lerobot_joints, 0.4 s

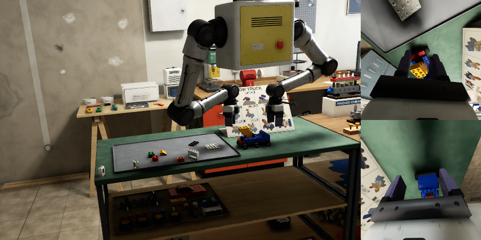R joints 19 59 -92 134 18 -76 7, 141 -234 933, 0 0 -100, -98 19 0, 77. L joints 14 17 -74 118 19 -105 120, 212 0 951, 0 0 -100, 66 -75 0, 43. Torso joints 565. Camera -1247 892 1436, 89 -37 -26, -40 -92 -6
{"right_j1.pos": 19.0, "right_j2.pos": 59.4, "right_j3.pos": -91.5, "right_j4.pos": 134.4, "right_j5.pos": 18.3, "right_j6.pos": -75.6, "right_j7.pos": 6.8, "right_grip.pos": 82, "left_j1.pos": 14.1, "left_j2.pos": 16.7, "left_j3.pos": -73.6, "left_j4.pos": 117.8, "left_j5.pos": 18.8, "left_j6.pos": -104.9, "left_j7.pos": 119.7, "left_grip.pos": 46, "t1.pos": 564.6}

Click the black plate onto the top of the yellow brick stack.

{"right_j1.pos": 18.4, "right_j2.pos": 48.4, "right_j3.pos": -91.2, "right_j4.pos": 132.1, "right_j5.pos": 17.5, "right_j6.pos": -83.7, "right_j7.pos": 9.6, "right_grip.pos": 82, "left_j1.pos": 20.3, "left_j2.pos": 22.2, "left_j3.pos": -77.2, "left_j4.pos": 116.5, "left_j5.pos": 24.9, "left_j6.pos": -98.4, "left_j7.pos": 103.7, "left_grip.pos": 46, "t1.pos": 564.7}
